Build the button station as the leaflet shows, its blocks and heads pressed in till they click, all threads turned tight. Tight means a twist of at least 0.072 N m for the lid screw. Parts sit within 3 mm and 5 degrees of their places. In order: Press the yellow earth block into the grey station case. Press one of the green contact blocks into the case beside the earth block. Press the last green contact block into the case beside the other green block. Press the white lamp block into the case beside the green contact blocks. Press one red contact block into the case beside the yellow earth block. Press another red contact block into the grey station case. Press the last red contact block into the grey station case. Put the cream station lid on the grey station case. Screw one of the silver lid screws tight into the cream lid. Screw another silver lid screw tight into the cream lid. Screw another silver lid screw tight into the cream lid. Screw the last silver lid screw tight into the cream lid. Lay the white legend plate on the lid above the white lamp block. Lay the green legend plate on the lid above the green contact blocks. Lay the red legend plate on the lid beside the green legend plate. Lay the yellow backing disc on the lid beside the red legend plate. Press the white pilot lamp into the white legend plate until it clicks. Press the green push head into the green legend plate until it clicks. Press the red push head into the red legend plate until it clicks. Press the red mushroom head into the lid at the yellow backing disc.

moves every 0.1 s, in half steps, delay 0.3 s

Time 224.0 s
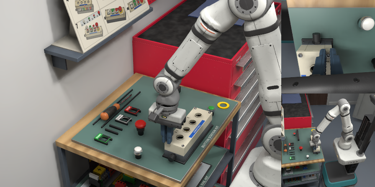C533 R516731533501600501422500562007e565597509

R498500504500572502507
R500500502500528502500
hold
R500500500502492500500
R500500498502450498500
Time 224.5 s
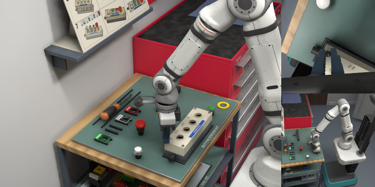C533 R515731534500600500497500600017e565597509

R501500494500404498500
R503500494500382498500
R505498495500378500500
R504498497500378500500
R506500499500378498500
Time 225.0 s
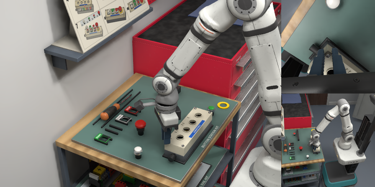C533 R515731533500600500453500588014e565597509

R506500499502378498500
R506500499500388498486
R504500499500428498500
hold
R500500500500496500500
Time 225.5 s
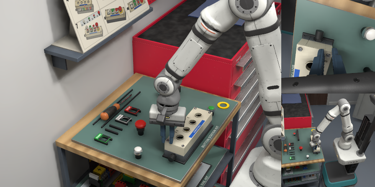C533 R517731533500600501400500497014e566597508

R500500500500508500500
R498500500500550502500
R496500500500596502500
R494500501500618502500
R494500503500622502500
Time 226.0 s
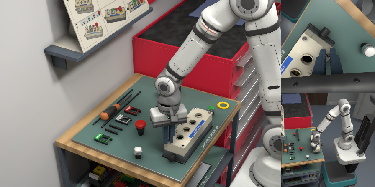C533 R517731533500600501402501482007e566597508

R496500503500622502500
R496500503500622502500
R495500505500622502500
R497500506500614502500
R500500504500574502500
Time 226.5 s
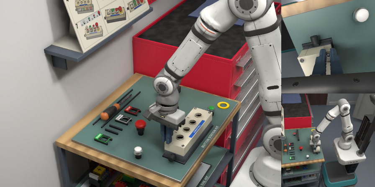C533 R516731533501600501437500577007e565597509

hold
hold
hold
R500500500500500500510
R500500500500500500507
